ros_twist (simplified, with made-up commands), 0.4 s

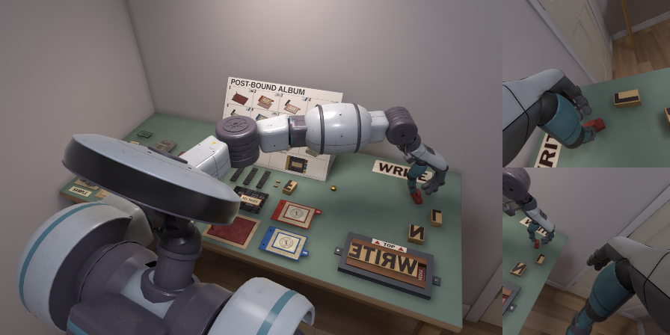R 605 -558 300, 0 0 -100, 100 0 0, 119, tips 21 -14 152, 30 130 154, 6 130 155. L 855 -337 49, -1 3 -100, -53 85 3, 23, tips 22 -37 153, 30 -81 154, 6 -79 154. Camera -74 -317 817, 65 42 -64, 50 -86 -6

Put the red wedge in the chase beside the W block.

right_twist: {linear: {x: 0.000, y: 0.000, z: 0.000}, angular: {x: 0.00, y: 0.00, z: 0.00}}
right_gripper: {position: 0.119}
right_thumb: {thumb_x: 0.000, thumb_y: 0.000, thumb_z: 0.000}
right_index: {index_x: 0.000, index_y: 0.000, index_z: 0.000}
right_middle: {middle_x: 0.000, middle_y: 0.000, middle_z: 0.000}
left_twist: {linear: {x: 0.000, y: 0.000, z: -0.021}, angular: {x: 0.00, y: 0.01, z: 0.01}}
left_gripper: {position: 0.012}
left_thumb: {thumb_x: -0.002, thumb_y: -0.011, thumb_z: 0.000}
left_index: {index_x: 0.000, index_y: 0.015, index_z: 0.000}
left_middle: {middle_x: 0.000, middle_y: 0.018, middle_z: 0.000}
